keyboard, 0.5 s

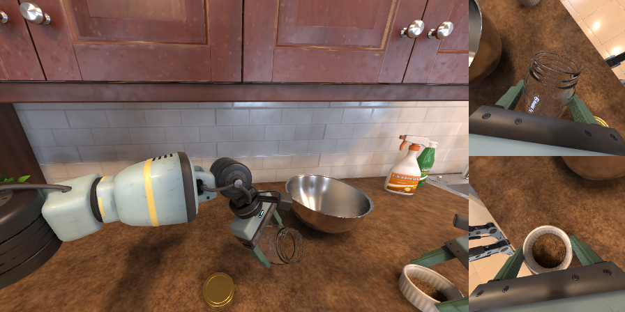R 429 388 248, -53 82 23, 40 0 92, 89. L 91 334 305, 48 87 3, -55 33 -77, 81. Camera 1342, 0 34 94, 100 0 0

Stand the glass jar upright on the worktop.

R> x10 L> a3 f1 s46 k20 q7 l22 x10
